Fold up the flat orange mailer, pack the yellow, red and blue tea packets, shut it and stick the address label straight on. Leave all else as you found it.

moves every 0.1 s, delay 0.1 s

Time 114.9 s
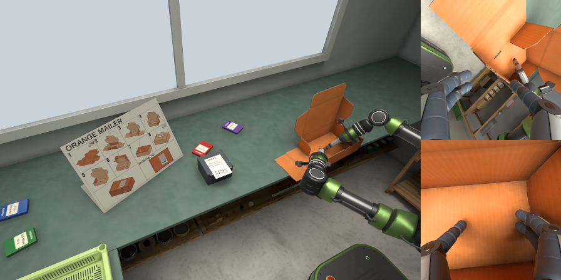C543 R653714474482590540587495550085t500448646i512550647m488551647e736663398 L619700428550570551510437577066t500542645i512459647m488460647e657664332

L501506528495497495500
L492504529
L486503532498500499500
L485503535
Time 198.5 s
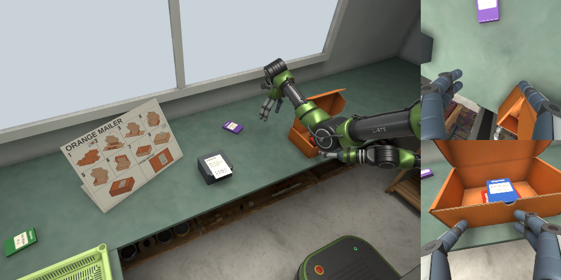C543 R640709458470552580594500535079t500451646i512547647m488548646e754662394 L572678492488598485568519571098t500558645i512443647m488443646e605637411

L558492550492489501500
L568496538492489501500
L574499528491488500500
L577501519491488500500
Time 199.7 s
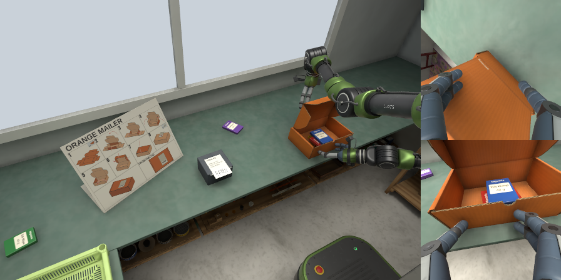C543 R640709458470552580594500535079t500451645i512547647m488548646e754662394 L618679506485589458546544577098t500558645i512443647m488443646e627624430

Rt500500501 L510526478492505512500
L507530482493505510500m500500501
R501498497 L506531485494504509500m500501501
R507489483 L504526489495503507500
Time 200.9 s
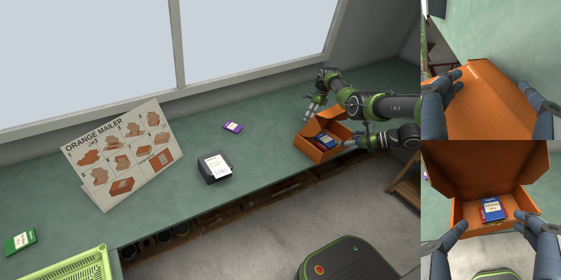C543 R649683453473562573592493539079t500451646i512547647m488548646e761660391 L622696496462576447541565564098t500558645i512443647m488444647e635625429

R488482528 Lm500500499
R490494522 Lm500499500
R494498512500500500500
L500499498m500498500
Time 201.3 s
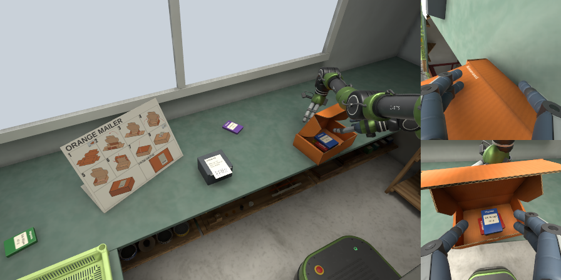C543 R647675462474564572591492541079t500451646i512547647m488548646e751663392 L622696496462576447541565564098t500558645i512443647m488445647e635625429

hold
hold
hold
Lm500498500
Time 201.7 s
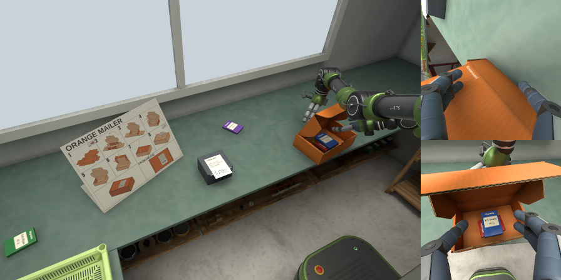C543 R646675463474564572591492541079t500451646i512547647m488548646e750663392 L622696496462576447541565564098t500558645i512443647m488443647e635625429

hold
R499500499 L499499499
Lm500499499
hold
Lm500500499
Lm500501500
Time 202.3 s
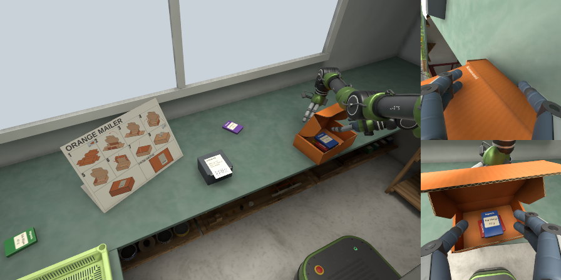C543 R646675463474564572591492541079t500451646i512547647m488548646e750663392 L622696496462576447541565564099t500558645i512443647m488442646e635625429

hold
hold
R512488501505496502500
R524477502510493504500
R533464505514490506500
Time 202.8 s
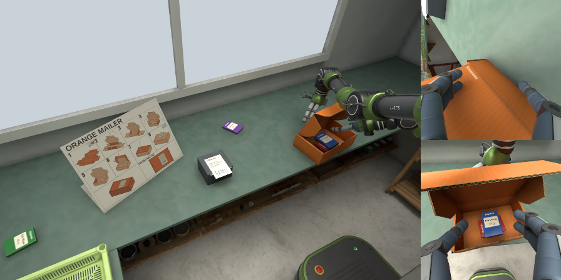C543 R647674463473564572591492542079t500451646i512547647m488548646e751663392 L622697496462576447541565564098t500558645i512443647m488443646e635625429

R533457507515489506500
R524453511515489506500
R511455515514490506500
R496462520512492505500
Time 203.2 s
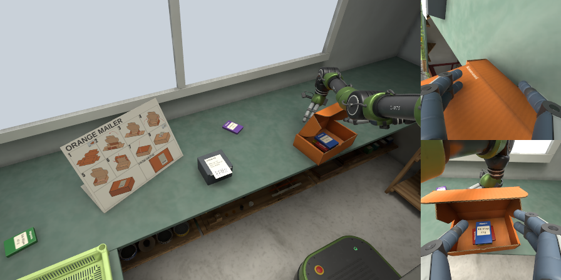C543 R656662466460550577586490551079t500451646i512547647m488548646e758659382 L622696496462576447541565564098t500558645i512443647m488443646e635625429

R485472524510493504500 Lm500499501
R479486525
R478499524
R481510517502499501500 Lm500501500
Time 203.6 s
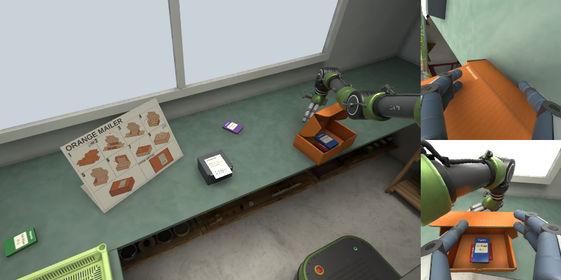C543 R653651473451539578581488557079t500451646i512547647m488548646e751661383 L622696496462576447541565564099t500558645i512443647m488442647e635625429

R487516509501500501500
R496519497500501500500
R504520487499502499500 L500499497
R510522479498503499500 L501498494501498500500
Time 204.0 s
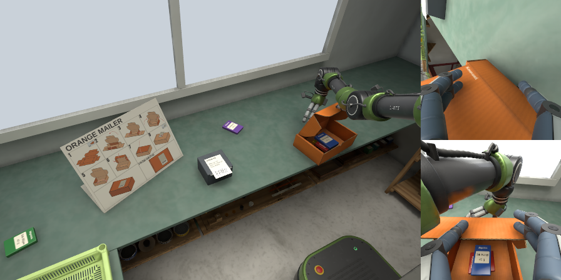C543 R648656478450537578581488557079t500451646i512547647m488548646e748663387 L622697496462576447541565564098t500558645i512443647m488443647e635625429

R514525475497504499500t500500499 L501497489501495500500
R515528475497504499500 L502496486502493500500
R514530476496504499500 L502496484502492500500
R512531479496503500500 L502497485502492500500
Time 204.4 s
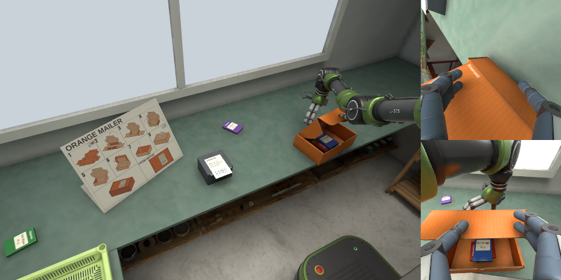C543 R652663471454540579583489554079t500451645i512547647m488548646e756660381 L622696493464576446538564566098t500558645i512443647m488443647e635629426

R510531483496503501500 L502497485502492500500
R508531486496502502500 L502497485501492500500m500499500
R507531489496502502500 L502497485502493500500
R505529492496501502500 L502500488
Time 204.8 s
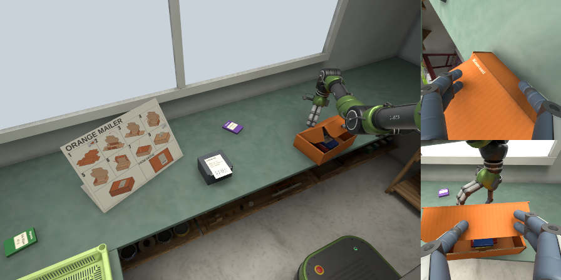C543 R656674465456543579585493552078t500452645i512547647m488548646e764657378 L623695489469578445532563571098t500558645i512443647m488443647e635635421

R503528496497500502500t500499501 L501503492501498501500
R500525500497499502500 L501504496500500501500
R498522503498498502500 L501504497
R497518505t500499500
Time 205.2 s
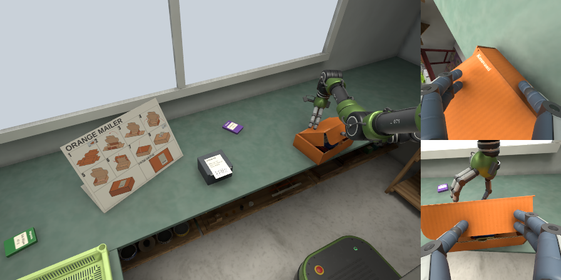C543 R658683463455545577585497552079t500451646i512547647m488548646e765656376 L624695486471578445529562573099t500558645i512443647m488443647e635638417

R496514505499500501500
R496509505500502500500
R495506505500503500500 L500501498
hold
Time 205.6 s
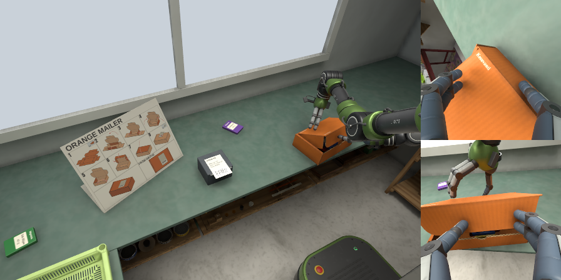C543 R657688464453546576585500553079t500451645i512547646m488548646e763657376 L624696486470578445529562573099t500559645i512443647m488443647e635639417

hold
hold
R499500501t500501500
hold
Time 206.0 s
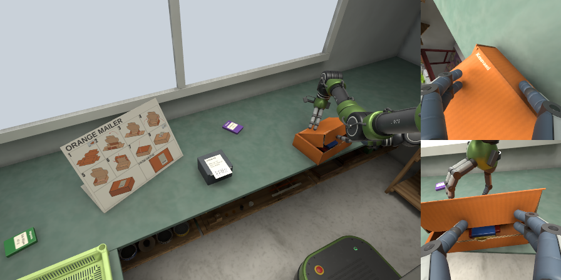C543 R656689465454546576586500551080t500450645i512548646m488548646e763657377 L624696486470578445529562573099t500559645i512443647m488442647e635639417

hold
R499503501t500501501 L500501498502500499500
R500508500 L500502498503499498500m500501500
R501512499 L500503498505498498500
R502514497500502500500 L501504498506498497500
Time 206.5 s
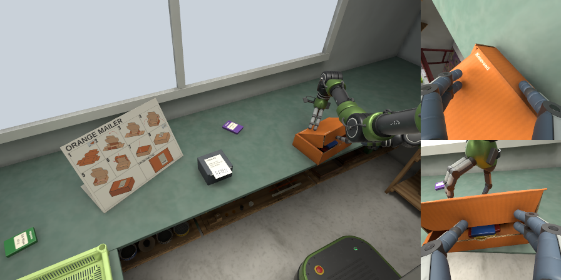C543 R656690465454546576586500551080t500451646i512548646m488548646e763657377 L624697486472580447529560574100t500559645i512443647m488442647e635640416

R502514496 L501504497507498497500m500502500
R502512495500502500500 L501504496507497496500t500500501m500503500
R503510495 L501504496507497497500
R503508494 L502505496508496497500m500504501
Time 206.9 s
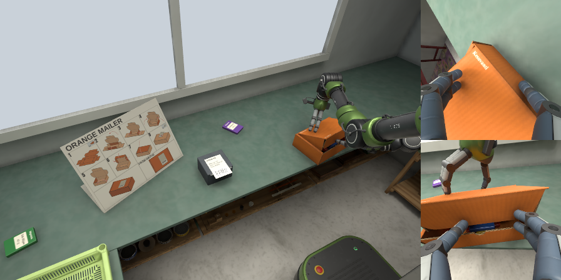C543 R657695464455546577586500550080t500451646i512548646m488548646e764657377 L625698486476584452529554579100t500559646i512443647m488440646e634643413

R504505493t500502499 L503505496509496496500m500505501
R505501491 L503507496510495495500t500498500i500502500m500506501
R508497487 L503508496511494494500t500493500i500505500m500509501
R510493484 L504510496511494494500t500488501i500509501m500514502
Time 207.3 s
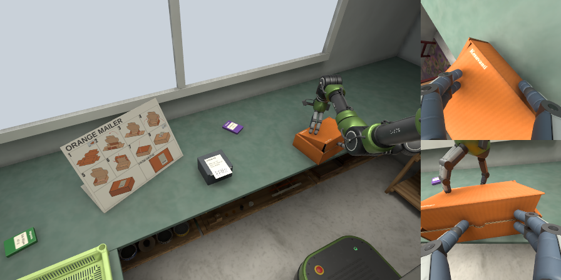C543 R658697461456546577587500550078t500453645i512548646m488548646e766656376 L625699485481589459527545585099t500558646i512444647m488440646e633647408

R511492481t500499500 L503511496509495495500t500490501m500512502
R511492481 L502511497507496496500t500493500i500505500m500511501
R508494486 L501509497t500497499m500507500
L501506498t500500499
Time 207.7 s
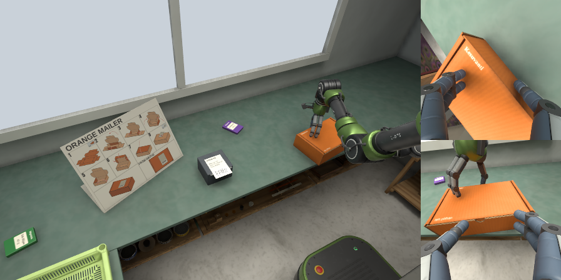C543 R662695455456546577587500550078t500452645i512548646m488548646e773652375 L626702485489594467524535590084t500549646i512448647m488448647e632651402

Lt500500499m500505500
L501503498
L499494501
L496483503
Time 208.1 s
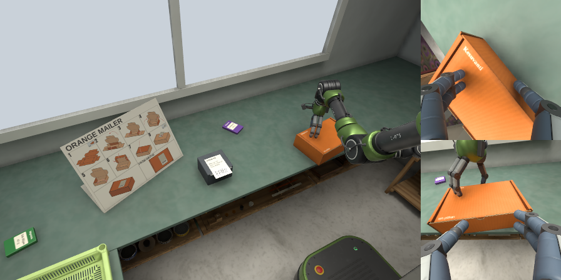C543 R663694455456546577587500550078t500452645i512548646m488548646e774652375 L626702485489593466524536590084t500549645i512448646m488448646e632651402

L493470503i500504500
L491460499t500504500i500497500m500496500
L489453493t500510500i500491500m500490500
L489452489t500509500
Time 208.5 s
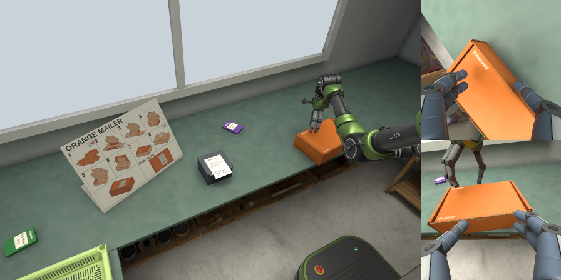C543 R663694455456546577587500550078t500452645i512548646m488548646e774652375 L624693485489594467524534591084t500551645i512450647m488451647e632650403

L492465490
L496480493
hold
hold
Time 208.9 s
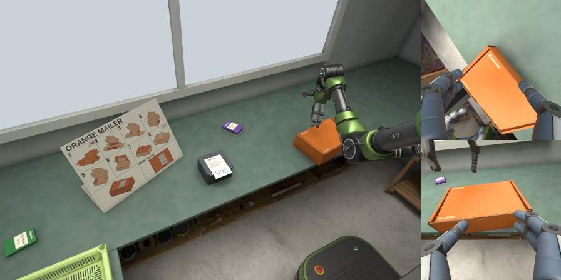C543 R663694455456546577587500550078t500452645i512548646m488548646e774652375 L622683483489594468524534591098t500558645i512443647m488443647e631650403

hold
hold
R496510495499500500500
R491521492
R487529491498500499500
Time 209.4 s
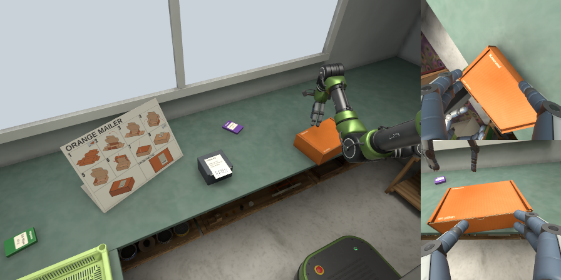C543 R663695455456546577587500550078t500452645i512548646m488548646e774652375 L622682483489594467524534591098t500558645i512443647m488443647e631650403

R485530493
R484529496498501499500
R483527498
R484520504499500499500
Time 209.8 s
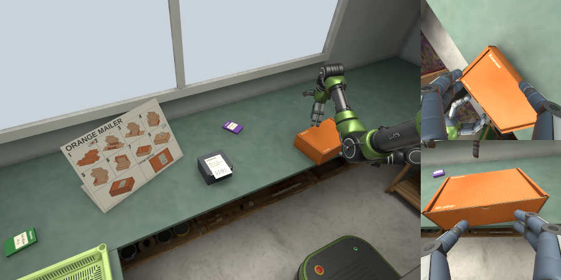C543 R658705453457548576587500549078t500452645i512548646m488548646e772655382 L622682483489594467524534591098t500558645i512443647m488443647e631650403

R485511510499501499500
R486505512499503499500
R485501511500507500500
R485500510500509500500
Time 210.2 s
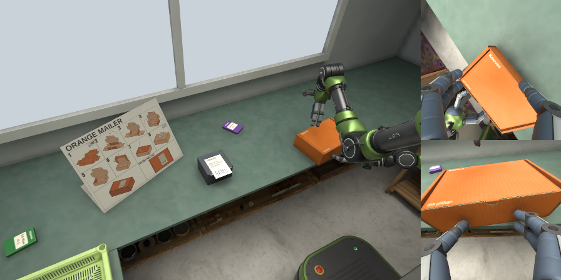C543 R653710455458549576588500548078t500452645i512548646m488548646e766658385 L622682483489594467524534591098t500558645i512443647m488443647e631650403

R484499510500510500500t500499500
R486498510500508501500
R489498510
R496495502500503500500
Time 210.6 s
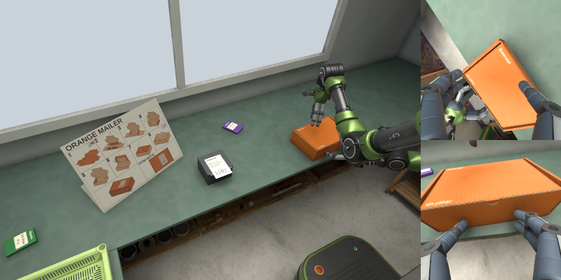C543 R648710459466549580592500539079t500451645i512548646m488548646e761660390 L622682483489594467524534591098t500558645i512443647m488443647e631650403

R504488488
R509486481
R508489484
hold
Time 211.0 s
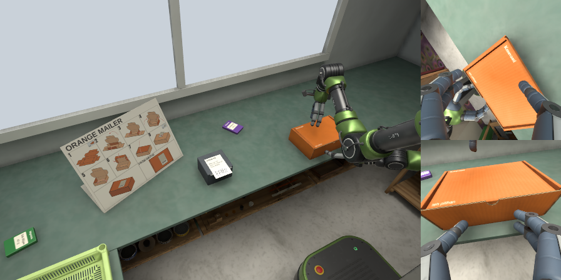C543 R648708457468550581593500537079t500451645i512548646m488548646e762660391 L622682483489594467524534591098t500558645i512443647m488443647e631650403

hold
L499500499
hold
R500499499 L500499499
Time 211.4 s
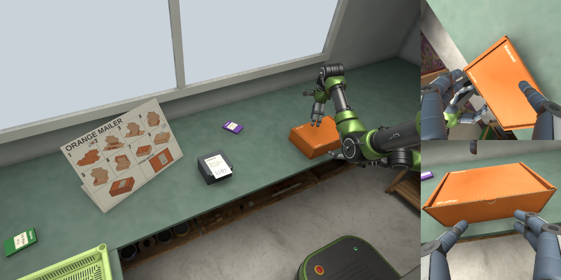C543 R649706456468549581593500537079t500451645i512548646m488548646e764659391 L622682483489594467524534591098t500558645i512443647m488443647e631650403

R500495499e500496500 L500495499e500495500
R500487499e499488500 L500487499e500488500
R500478499e500480500 L500478499e500479501
R500470499e500475500 L500470499e500474501
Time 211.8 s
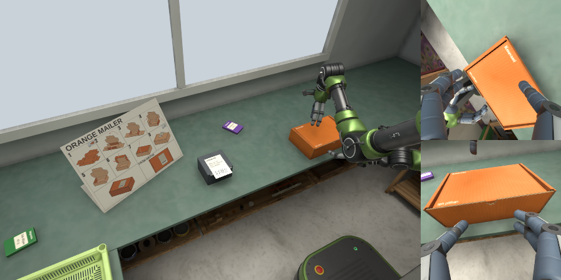C543 R649705456468549581593500537079t500451645i512548646m488548646e764658391 L622681483489594467524534591098t500558645i512443647m488443647e630649403

R500467498e501473500 L500467499e500472502
R500470498e500473500 L500469499e500472501
R500472499e500473500 L500471499e500472501
R500472499e499473500 L500472499e500472500
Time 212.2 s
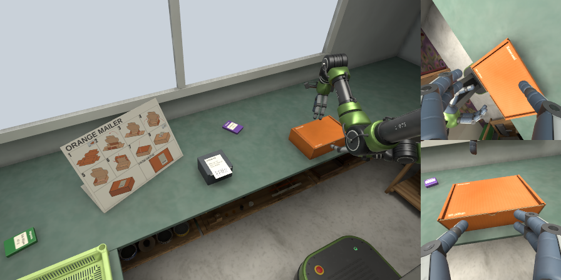C543 R649695455468550581593500537079t500451645i512548646m488548646e764650391 L622671483489594467524534591098t500558645i512443647m488443647e630640403

R500472499e499473500 L500472499e500472500
R500474499e499473500 L500474499e500473499
R500481499e498475500 L500480499e500475498
R500489499
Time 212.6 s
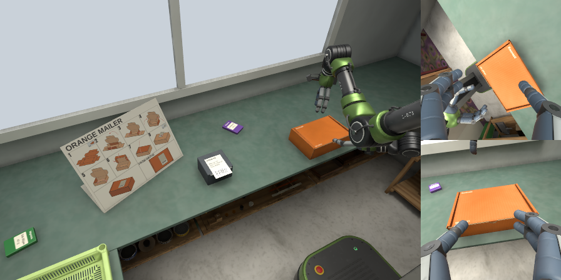C543 R649686456468550581593500537079t500451645i512548646m488548646e764641391 L622662483489594467524534591098t500558645i512443647m488443647e630631403

hold
hold
hold
R502500504496499500500t500507500i500494500m500494500 L495498494500503501500t500494500i500505500m500506500
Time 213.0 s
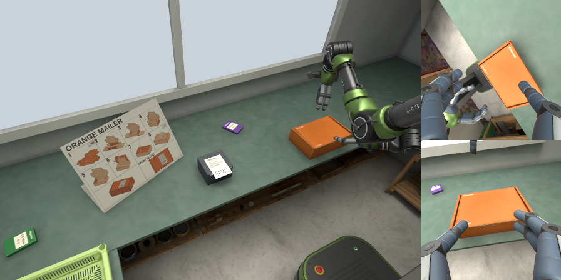C543 R649684456468549581593500537079t500451645i512548646m488548646e764637391 L622660483489594467524534591098t500558645i512443647m488443647e630627403

R503500509493498500500t500513500i500488500m500488500 L490498490500507502500t500488500i500511500m500512500
R504499513490497501500t500513500i500488500m500488500 L486498486500510504500t500488500i500511500m500512500
R503498513490496502500t500512500i500488500m500488500 L484497486500511504500t500488500i500511500m500512500
R502498514489496502500t500512500i500488500m500488500 L483498486500511504500t500488500i500511500m500512500
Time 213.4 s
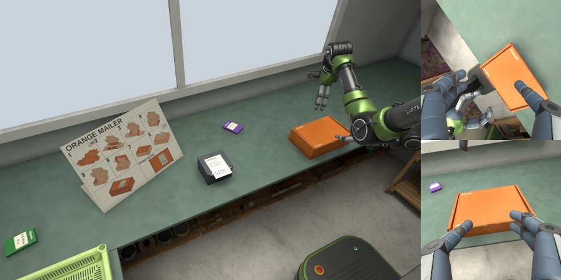C543 R650684458467555577592502538060t500462645i512538646m488538646e763637388 L619659481486594468529535589080t500549645i512451647m488452647e630628401

R502498515489496502500t500512500i500488500m500488500 L482498485499511505500t500488500i500511500m500512500
R503498524483494502500t500504500i500496500m500496500 L474501478499517507500t500488500i500512500m500512500
R505499534476491503500t500507498i500494499m500494499 L463504469499524510500t500489500i500512500m500511500
R507497542470489504500t500502500i500498500m500498500 L454508461499530511500t500495500i500505500m500505500
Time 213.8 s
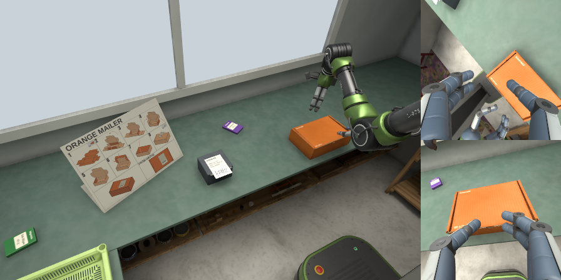C543 R651684464463564567591509541035t500474645i512526647m488526646e757637384 L613659476476592470539537584053t500535646i512464647m488466647e629630397

R508497545467488505500t500503500i500495500m500496500 L450510458498532512500t500496500i500506500m500505500
R509497546466488505500t500505499i500496499m500496499 L449512457498533513500t500494499i500505499m500504499
R511499547466488504500t500517494i500486496m500486496 L449512458498534514500t500498500i500503500m500502500
R512499548466488503500t500501500i500498500m500499500 L450513458498534514500i500502500
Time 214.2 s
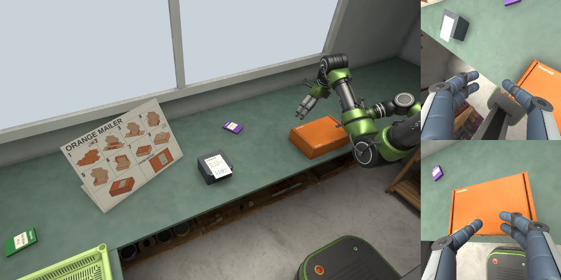C543 R653685477453581536584529546027t500478645i512522646m488523646e739641392 L596662463456588481560545566038t500527645i512472647m488473647e628636383

R512500548466488503500t500507498i500493499m500494499 L450513458498534513500
R511500548467488503500t500491503i500506502m500505502 L450514458498533513500
R510499546468488502500t500493503 L451514459498532513500
R508498534476491502500 L450514459498532513500
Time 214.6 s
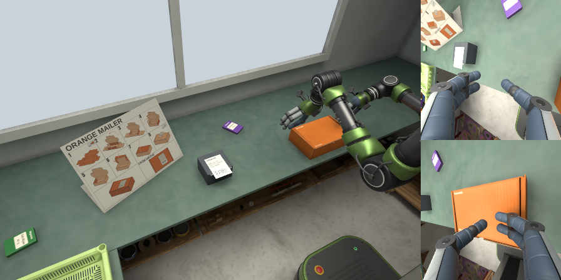C543 R656686492447585496576550541014t500485643i512516645m488517645e727639420 L579667450440580500573555539036t500527646i512474647m488474647e629641366

Rt500497501 L450515459499533513500
R503498505 L449516458499534514500
L449516457499534514500
L448516457498534514500
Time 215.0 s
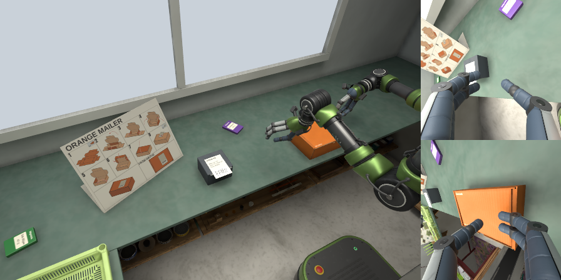C543 R658685501446580474572559536026t500478645i512521646m488521646e723633439 L562672438433571523574566511036t500527646i512474647m488474647e634642353

L447517458498533514500
L447518460498533514500
L446519461498533514500
R500500500 L446519461498533514500
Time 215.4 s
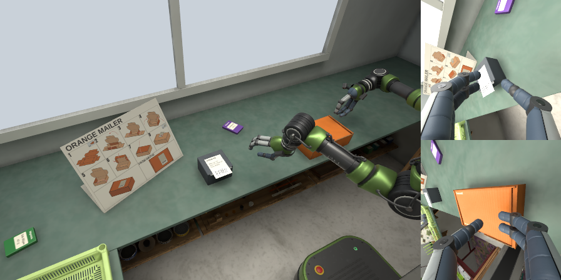C543 R658685500447581475572559536026t500478645i512521646m488521646e723632440 L545677424437561548562577483036t500527646i512474647m488474647e638642350

L445520461498533514500
L446524463498533513500
L447527468498533513500
L460522477499525510500
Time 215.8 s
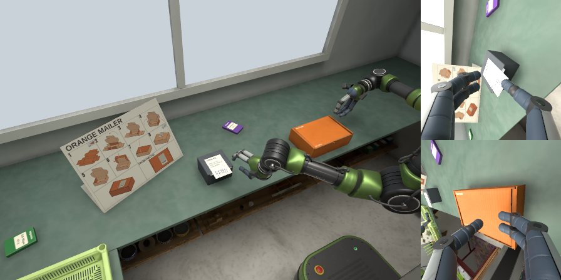C543 R658685501447581475572559536026t500478645i512521646m488521646e723632440 L527684413451553569539584462036t500527646i512474647m488474647e630642354

hold
L492504494
hold
hold
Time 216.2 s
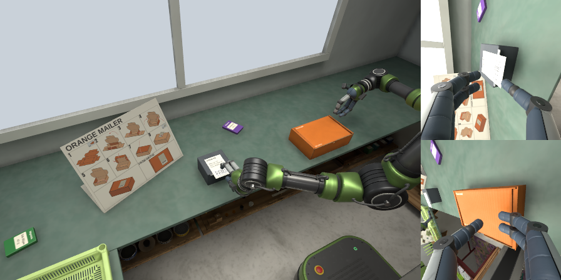C543 R658685501447581475572559536026t500478645i512521646m488521646e723632440 L517690407463550578522587455036t500527646i512474647m488474647e619640355

hold
hold
hold
L501500500
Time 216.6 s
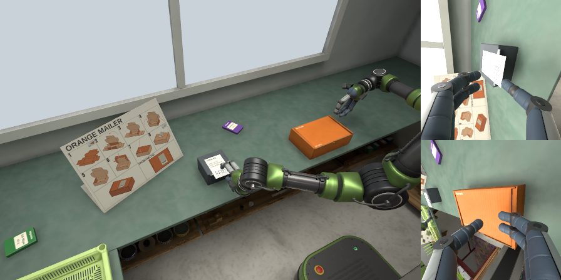C543 R658685501447581475572559536026t500478645i512521646m488521646e723632440 L517690407462550578522586455036t500527646i512474647m488474647e619640355

R502499500
L502499500
hold
R501499499
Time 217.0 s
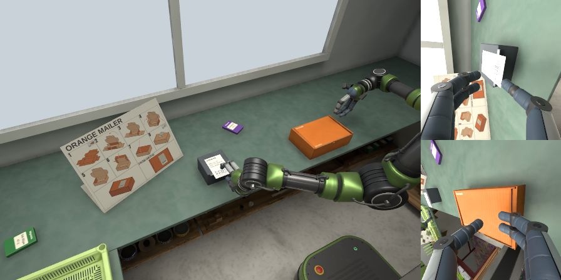C543 R658685501447581475572559536026t500478645i512521646m488521646e723632440 L517690407462550578522586455036t500527646i512474647m488474647e619640355

hold
hold
L500507503
L500515506
L499521509
